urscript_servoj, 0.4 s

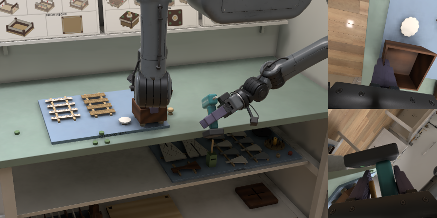R joints 4 43 -75 102 -24 8 45, 119 21 878, -14 91 -40, -77 15 61, 51. L joints -20 6 -16 111 -17 -90 -56, 289 145 861, 0 0 -100, 100 1 0, 3. Torso joints 665. Base. Camera -1166 676 1630, 83 -33 -44, -35 -94 4
servoj([0.0779, 0.7461, -1.3037, 1.7827, -0.4232, 0.1478, 0.7774]) # right
rq_move(115) # right
servoj([-0.3494, 0.1029, -0.2795, 1.9374, -0.2931, -1.5712, -0.9749]) # left
rq_move(247) # left
set_torso([0.665])
set_base([0.000, 0.000, 0.0000])

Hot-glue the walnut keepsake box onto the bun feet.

servoj([0.0780, 0.7473, -1.3035, 1.7847, -0.4236, 0.1468, 0.7784]) # right
rq_move(119) # right
servoj([-0.3481, 0.1045, -0.2810, 1.9337, -0.2930, -1.5677, -0.9737]) # left
rq_move(201) # left
